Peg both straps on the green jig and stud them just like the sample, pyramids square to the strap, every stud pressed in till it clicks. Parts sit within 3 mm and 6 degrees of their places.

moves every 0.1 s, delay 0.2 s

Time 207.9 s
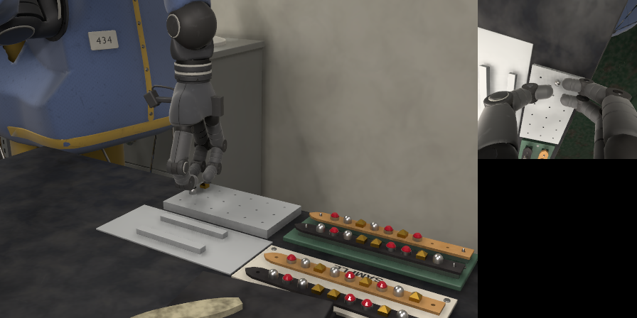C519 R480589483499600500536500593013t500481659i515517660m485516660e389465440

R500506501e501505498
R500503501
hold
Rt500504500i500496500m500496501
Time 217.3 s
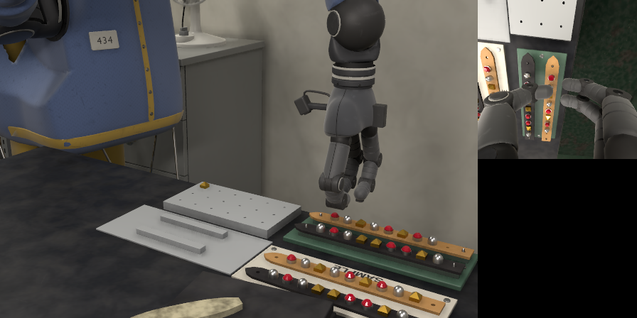C519 R537585456501600499550500586013t500481659i515517660m485517660e431468450

R457499529501495501500e469498490
R457499529501495501500e470498491
R457499529501496501500e471499492
R457499529500496501500e472500493
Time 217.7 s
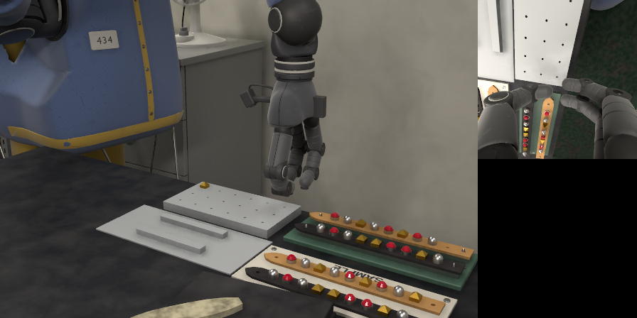C519 R517585469501600499544500590013t500481659i515517660m485517660e416464446

R457499529500496501500e473500494
R461500526501496501500e476501495
R469502521501497501500e482502495
R477504516501498501500
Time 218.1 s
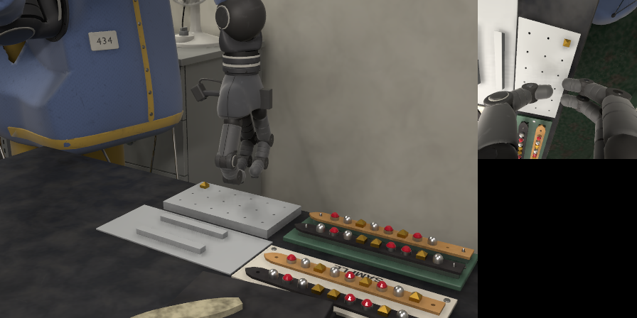C519 R498585481501600499539501592013t500481659i515517660m485517660e402463443

R484505512
R490506508501499501500
R494504505
R496502503
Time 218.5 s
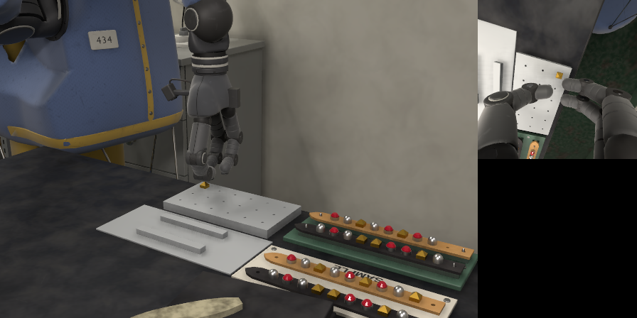C519 R487587489501600500536500593013t500481659i515517660m485517660e396464441

hold
hold
hold
hold
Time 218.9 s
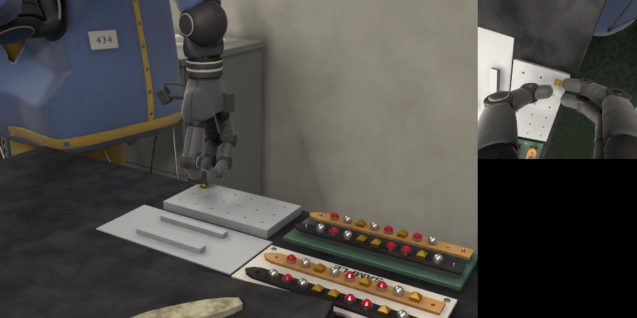C519 R485589490500600500535499594013t500481659i515517660m485517660e396465441

hold
R501502501
R501505502
R500507502
R500506501
R500503501
